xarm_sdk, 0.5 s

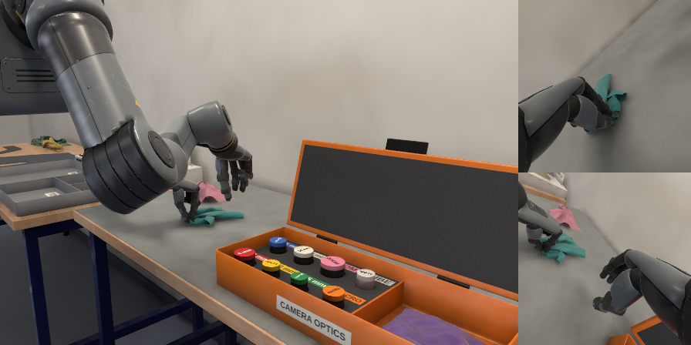R 456 -136 144, 13 6 -99, 90 41 14, 40, tips 17 19 123, 26 75 125, 6 75 124, -13 40 66. L 467 71 28, 14 -2 -99, -98 12 -15, 0, tips 15 -36 125, 24 -49 125, 6 -49 125, -14 -43 56. Camera -159 -885 397, 67 71 -21, 73 -68 0
right.set_servo_cartesian([456.3, -136.0, 144.2, 171.9, 0.1, 114.4])
right.set_gripper_position(354)
right.move_thumb(16.7, 18.9, 123.4)
right.move_index(26.1, 75.3, 124.5)
right.move_middle(5.6, 75.3, 124.4)
right.move_ring(-13.1, 40.1, 66.3)
left.set_servo_cartesian([466.7, 70.9, 28.2, -171.6, -0.3, -97.3])
left.set_gripper_position(0)
left.move_thumb(15.1, -36.0, 124.8)
left.move_index(23.7, -49.4, 124.6)
left.move_middle(5.6, -49.3, 125.0)
left.move_ring(-13.6, -43.3, 56.1)

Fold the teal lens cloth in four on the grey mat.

right.set_servo_cartesian([456.4, -136.1, 144.0, 171.9, 0.1, 114.4])
right.set_gripper_position(357)
right.move_thumb(16.8, 18.1, 123.4)
right.move_index(26.6, 75.3, 124.5)
right.move_ring(-13.4, 39.8, 66.0)
left.set_servo_cartesian([435.5, 68.9, 26.0, -171.7, -0.3, -97.3])
left.move_thumb(18.2, -52.8, 119.8)
left.move_index(22.7, -42.3, 122.4)
left.move_middle(5.6, -43.7, 122.2)
left.move_ring(-13.4, -43.4, 56.1)
